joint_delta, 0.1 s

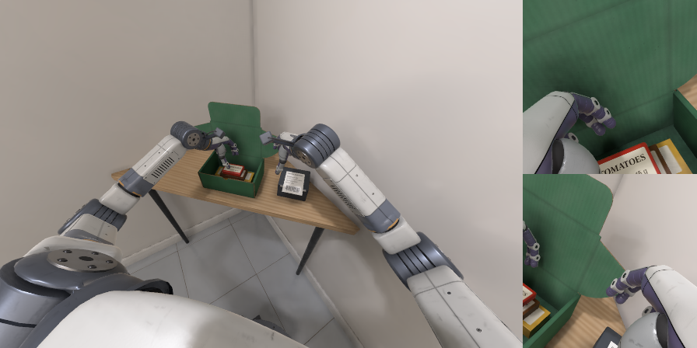R joints 58 3 -54 100 25 -81 53, 558 146 219, 13 32 -94, 92 33 23, 84, tips 15 -3 124, 23 96 125, 7 96 125, -10 40 66, -22 39 59. L joints 25 53 -13 101 57 -66 32, 593 352 123, 9 -34 -94, -99 -14 -5, 66, tips 15 -6 125, 24 -87 126, 6 -88 126, -10 -40 64, -21 -39 57. Torso joints 677. Base. Head 22 45. Camera 125 30 591, 65 26 -71, 37 -93 0

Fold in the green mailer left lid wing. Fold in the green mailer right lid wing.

R498500505493501508502486t500513500i500488500m500488500r500500500l500500500 L499504504498507500495487t500489500i500511500m500512500r500500502l500500503 B500500500
